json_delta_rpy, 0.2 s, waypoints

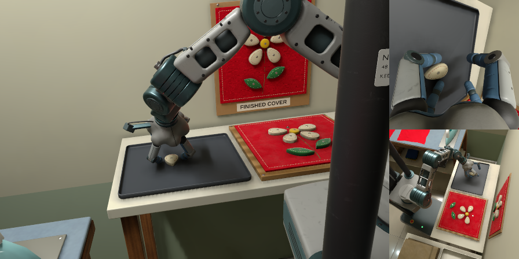R 452 453 30, 63 12 -77, 67 -59 45, 82, tips 0 -50 157, 51 0 157, 0 51 157, -50 0 157. Camera -361 307 409, 92 8 -38, 5 -100 -8

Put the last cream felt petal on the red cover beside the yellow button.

{"arm": {"position": {"x": -0.3, "y": -0.2, "z": -7.4}, "rotation": {"roll": -0.1, "pitch": 0.1, "yaw": 0.0}, "thumb": {"thumb_x": 0.0, "thumb_y": 2.0, "thumb_z": 0.8}, "index": {"index_x": -2.8, "index_y": 0.0, "index_z": 0.0}, "middle": {"middle_x": 0.0, "middle_y": -2.3, "middle_z": 0.0}, "ring": {"ring_x": 1.6, "ring_y": 0.0, "ring_z": 0.6}}}
